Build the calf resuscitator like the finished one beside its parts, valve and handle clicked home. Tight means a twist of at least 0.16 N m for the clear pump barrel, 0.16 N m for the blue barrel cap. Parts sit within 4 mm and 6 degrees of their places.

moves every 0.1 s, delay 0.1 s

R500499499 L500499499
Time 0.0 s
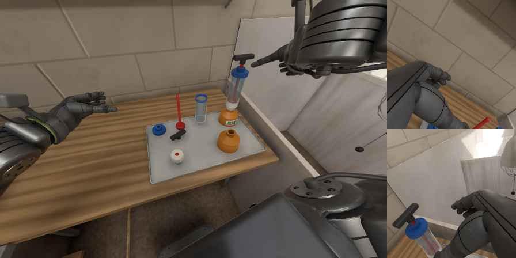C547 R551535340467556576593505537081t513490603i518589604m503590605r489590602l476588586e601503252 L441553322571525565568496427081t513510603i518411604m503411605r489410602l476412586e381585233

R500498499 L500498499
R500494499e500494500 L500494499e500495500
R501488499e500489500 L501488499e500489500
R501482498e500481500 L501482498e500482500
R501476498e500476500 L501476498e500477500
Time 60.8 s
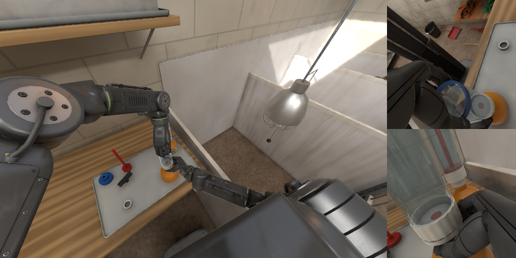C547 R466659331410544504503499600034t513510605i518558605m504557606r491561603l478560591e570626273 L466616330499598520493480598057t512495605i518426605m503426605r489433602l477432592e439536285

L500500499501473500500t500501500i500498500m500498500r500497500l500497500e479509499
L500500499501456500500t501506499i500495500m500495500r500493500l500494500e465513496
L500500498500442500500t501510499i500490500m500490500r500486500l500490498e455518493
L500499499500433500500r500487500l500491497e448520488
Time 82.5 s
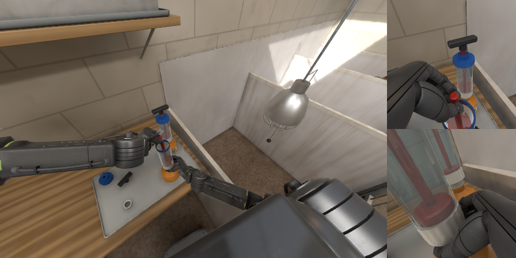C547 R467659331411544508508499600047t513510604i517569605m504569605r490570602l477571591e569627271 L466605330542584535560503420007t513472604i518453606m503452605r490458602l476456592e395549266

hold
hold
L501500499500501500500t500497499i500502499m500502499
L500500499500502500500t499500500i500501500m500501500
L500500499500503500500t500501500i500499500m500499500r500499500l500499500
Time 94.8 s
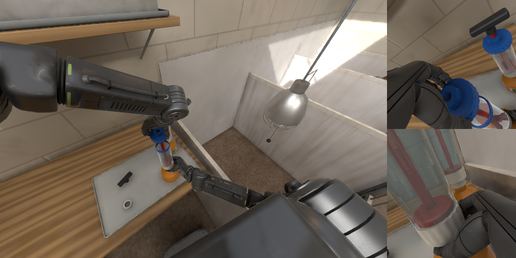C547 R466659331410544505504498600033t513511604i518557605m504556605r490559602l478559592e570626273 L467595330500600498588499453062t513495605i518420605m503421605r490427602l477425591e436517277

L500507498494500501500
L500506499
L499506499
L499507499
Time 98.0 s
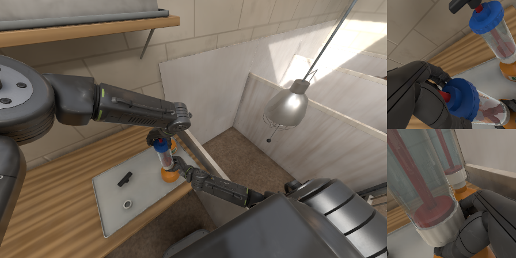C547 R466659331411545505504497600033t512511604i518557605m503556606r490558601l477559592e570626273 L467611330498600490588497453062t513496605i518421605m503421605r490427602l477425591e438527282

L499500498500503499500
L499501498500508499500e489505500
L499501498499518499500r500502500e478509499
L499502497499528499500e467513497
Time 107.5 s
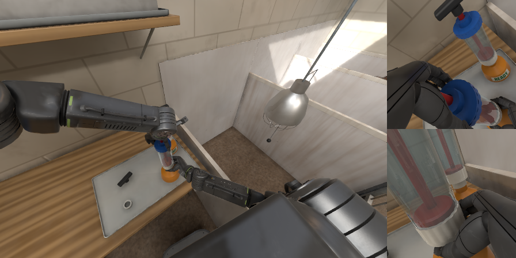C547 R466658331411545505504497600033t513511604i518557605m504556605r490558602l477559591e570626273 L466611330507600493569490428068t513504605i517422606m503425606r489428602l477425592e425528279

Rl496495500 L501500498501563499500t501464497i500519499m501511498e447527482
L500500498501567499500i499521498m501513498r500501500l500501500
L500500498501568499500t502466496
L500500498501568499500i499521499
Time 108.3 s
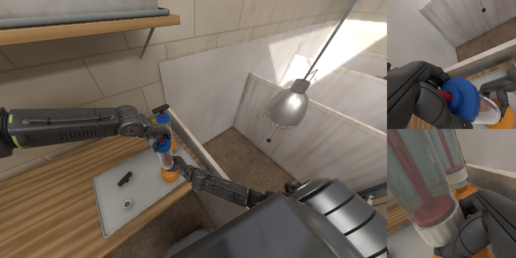C547 R467658331411545505504497600033t513511604i518557604m504556605r490558602l477559592e570626273 L467611330493599492431489429062t513498606i518423605m503424605r489429602l477427592e401543270

L500500498501569499500e510542513
L500500497500570499500e521531519
L501499497500570499500e533518524
Re500500501 L501500497500568499500e541502526
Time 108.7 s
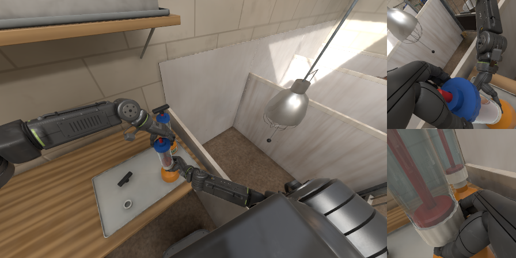C547 R466659331411545505504497600033t513511604i518557604m504556605r490558602l477559592e570626273 L467612330490599500401490498062t513498606i518423605m503424605r489429602l477427592e406555275

L501499497500561499500e543489524
L501499497500550500500e545471521
L500499498500533500500e534473513
hold
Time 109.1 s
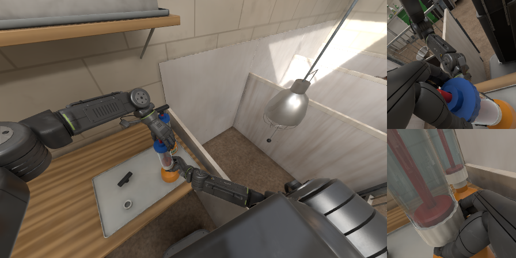C547 R466659331411545505504497600033t513511604i518557604m504556605r490558602l477559592e570626273 L467612329492600505418491556062t513498605i518423605m503424605r489429602l477427592e416552280

hold
hold
hold
hold
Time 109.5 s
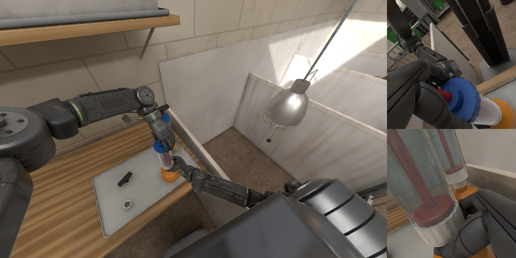C547 R466658331411545505504497600033t513511604i518557604m504556605r490558602l477559592e570626273 L467612330493600506427491568062t513498605i518423605m503424605r489429602l477427592e421547282

Lt501482500i499512500m500508499
L499499498500498500500t500498500i500501500m500501500
L499499498500497500500t500501500i500499500m500499500r500499500l500499500
L499499499500493500500t500501500i500499500m500498500r500498500l500498500
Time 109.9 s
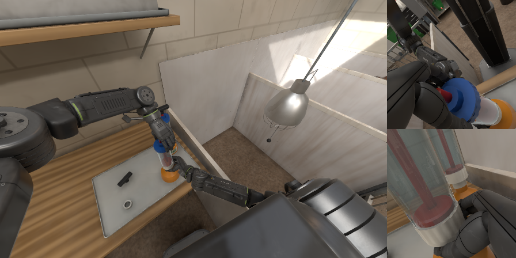C547 R466658331411545505504497600033t513511604i518557604m504556605r490558602l477559592e570626273 L467612330493600506427491567064t512499605i518422605m502424605r489429602l477427592e421547282

L499499499501485500500t501501500i500498500m500498500r500497500l500498499
Rl497494500 L500499499501473500500t501502500i500498500m500498500r500497500l500497499
L500500499500457500500t501507499i500491499m501489500r500489500l500490496e469498484
L500500500500444500500t500507499i500491499m501488500r500486500l500490496
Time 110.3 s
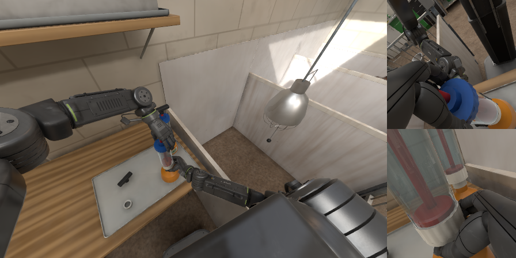C547 R466658331411545505504497600033t513511604i518557604m504556605r490558602l477558592e570626273 L467612330491599505414490550071t513502605i518419605m502420605r489425602l477424591e415546280

L500499500500435499500t500506499m501492500l500493496
L500498500501432499500i500499500m500498500r500493500l499495497
L500498499501431499500
L501499499501433499500t500501500m500501500
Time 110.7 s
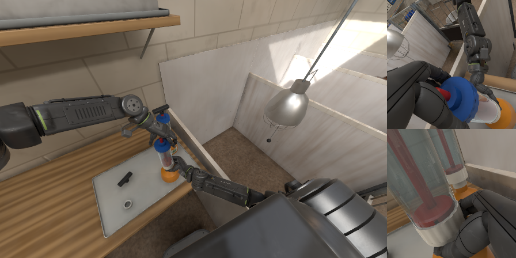C547 R467659331411545505504497600033t513511604i518557604m504556605r490558602l477558592e571626273 L467612330489599499401489490081t513509604i518410604m503410605r489412602l477416588e408541274

L501499499501446498500t500501500l499496498
L501498498500460498500
L500498499500470499500
L499499499500475500500
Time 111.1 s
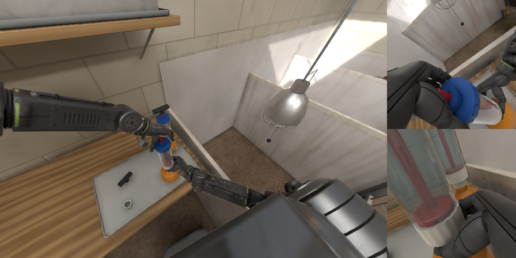C547 R466659331411545505504497600033t513511604i518557604m504556605r490558602l477558592e570626273 L467612330493600493428490431081t513510603i518411604m503410605r489410602l476413586e415522272

L498499499500476500500e543473500
L499499499500476500500e531483499
L499500498500474500500e521490499
L499500499500471500500e505499501
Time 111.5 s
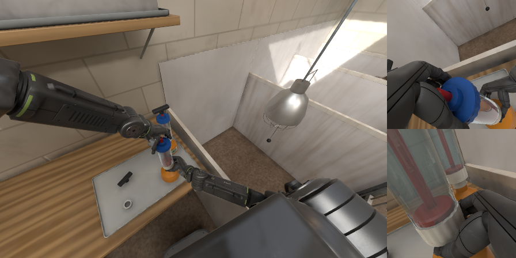C547 R466658331411545505504497600033t513511604i518557604m504556605r490558602l477558592e570626273 L466612330495599491453490412081t513510603i518411604m503410605r489410603l476412586e430511271

L500499499501468500500e489508502
L500499500501466500500e480515504
L499499500501457500500e478524508
L499499500501446500500e480534514
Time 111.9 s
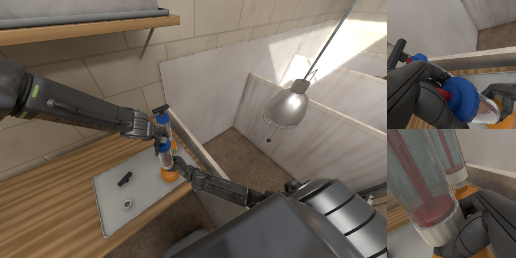C547 R466658331411545505504497600033t513511604i518557604m504556605r490558602l477558592e570626273 L467612330498599490488490401081t513510603i518411604m503410605r489410603l476412586e426514272

L499499500501436500500e485543519
L499499499501432500500e501539521
L499499498500438500500
L500500497500449501500e515526516
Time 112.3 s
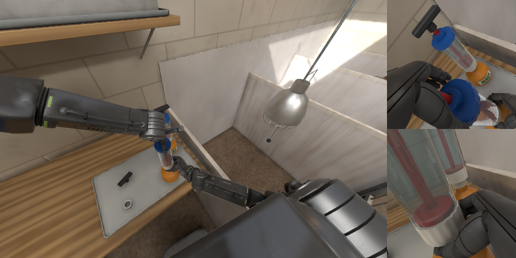C547 R466659331411545505504497600033t513511604i518557604m504556605r490558602l477558592e570626273 L467612331505600492547490412081t513510603i518411604m503410605r489410603l476412586e423524277

L500500497500466501500
L500500497
L499500498500493500500
hold
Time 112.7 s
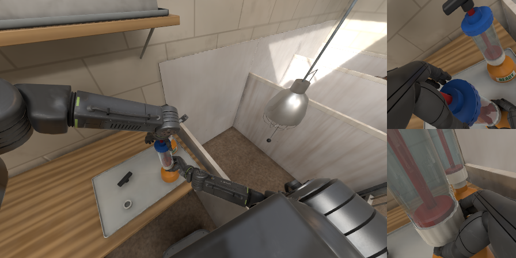C547 R466658331411545505504497600033t513511604i518557604m504556605r490558602l477558592e570626273 L466612330508600495582491443081t513510603i518411604m503410605r489410603l476412586e427531281

hold
Ri499488497l498495499
Lt500496501i500504501m500504500r500505500l500503502
L500499499500501500500i500505501m500505500
L500499499500502500500t500493501i500506501m500505500l501504502
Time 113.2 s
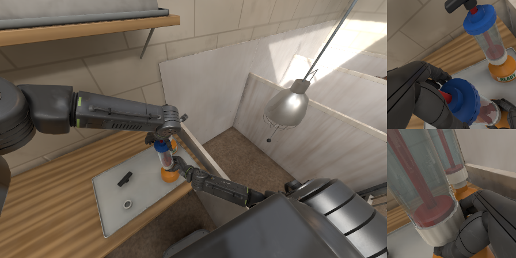C547 R466658331411545505504497600033t513511604i517558605m504556605r490558602l477558592e570626273 L466612330508600495583491445081t513508604i518414605m503413605r489413603l476413587e427531281

L500499499500503500500t500493500i500505500m500505500r500504500l501504502
L500499499500503500500i500505500m500505500e500497499
L500499499500503500500t500495500i500504500m500505500r500504500l500502501e501496499
L500499498500503500500t500499500i500504500m500505500r500504500l500503501
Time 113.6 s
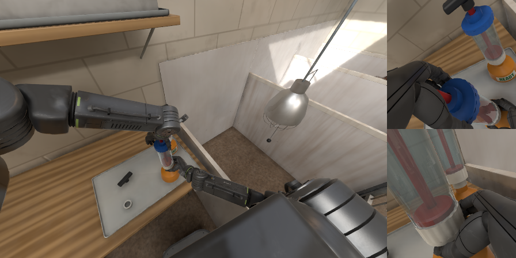C547 R466658331411545505504497600033t513511604i517558605m504556605r490558602l477558591e570626273 L467612330508600494581491442069t513501604i518421605m503419605r489418603l477418589e427531281

L500500498500503500500i500499500m500505500r500504500l500503501
L499500498500504500500t499500500i500499500m500505500r500504500
L499499499500505500500t499494501i500502500m500501500r500506500l500505502
L499499499500509500500t500479500i500511501m500504500
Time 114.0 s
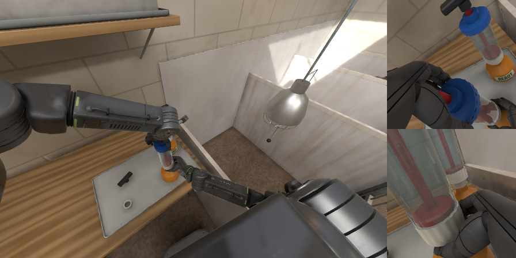C547 R466659331411545505504497600033t513511604i517557605m504556605r490558602l477558591e570626273 L467612330507600494579491439067t513502604i518421605m503423605r489423603l477421590e427530280

L500499499500518500500t501465497i500517500m500508500
L500500499500531500500t502461494i499521499m500511499
L500500499500547499500t502463494m501512499e465508488
L500500499500558499500i499522499m501513499r500501500l500501500e453518484
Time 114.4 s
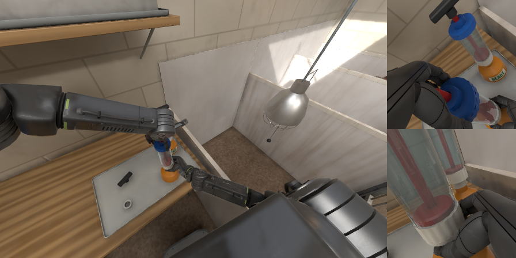C547 R466659331411545505504497600033t513511604i517558605m504556605r490558602l477558591e570626273 L467612330505600492556490418062t513497605i517421605m503422605r489427603l477425592e421530278

L500500499500565499500e447527481
L500500500501568499500
L500500499501568499500
L501500499501568499500
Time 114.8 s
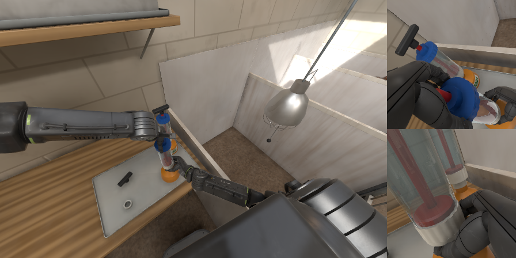C547 R467659331411545505504497600033t513511604i517558605m504556605r490558602l477558591e571626273 L467612330498599490484489402062t514497605i517421605m503422605r489427603l477426592e406537272

L501500500501567499500
L501500501501566499500
L501500501500566499500
L501500499500567499500
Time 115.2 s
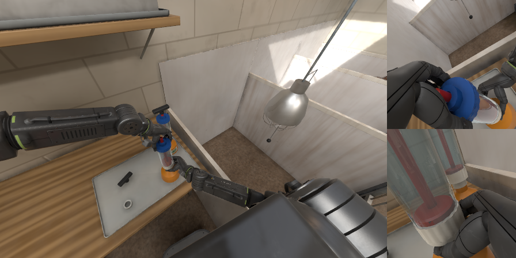C547 R466659331411545505504497600033t513511604i517558605m504556605r490558602l477558591e570626273 L467612331491599494421489440062t514497605i517421605m503422605r489427603l477426592e401545270

Rt499535489l499495500 L502500498500569498500t500464493i500523499
L502500497499570498500e526529521
L502500497499570499500e537514525
Re500500501 L502500497499567499500e545496527
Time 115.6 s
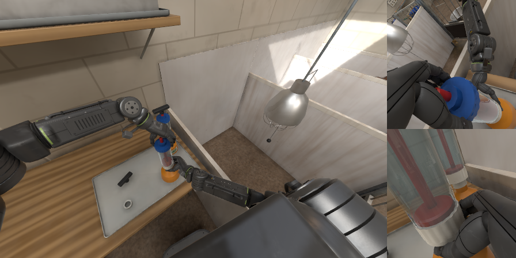C547 R467658331411545505505497600033t513511604i517558605m504556605r490558602l478558592e571626273 L467612330490599501401490504062t514496605i518421605m503422605r489427603l477426592e404555274

L502500498499558499500e546483524
L501500498499545500500e545470520
L501499498500527500500
L500499499500513501500
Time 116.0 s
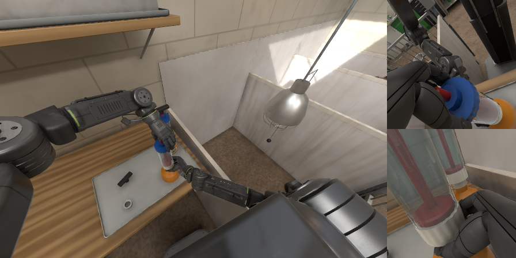C547 R466659331411545505504497600033t512511604i517558605m504556605r490558602l478558592e570626273 L467612330493600506422491563062t513496605i518421605m503422605r489427603l477426592e417551281

hold
hold
hold
hold
hold
